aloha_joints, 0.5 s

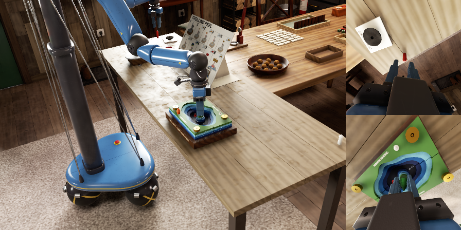R joints 65 27 68 0 -95 -35, 296 -686 83, 0 0 -100, -51 -86 0, 22. L joints 24 36 54 0 -90 -160, 593 447 91, 0 0 -100, -70 71 0, 28. Torso joints 777. Base. Camera -263 -1717 830, 33 77 -54, 90 -43 -8
[0.426, 0.631, 0.946, 0.004, -1.573, -2.791, 0.30, 1.141, 0.470, 1.193, 0.001, -1.662, -0.606, 0.23, 0.777, 0.000, 0.000, 0.000]

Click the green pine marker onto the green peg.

[0.425, 0.631, 0.946, 0.003, -1.573, -2.790, 0.30, 1.141, 0.473, 1.174, 0.001, -1.645, -0.606, 0.00, 0.777, 0.000, 0.000, 0.000]
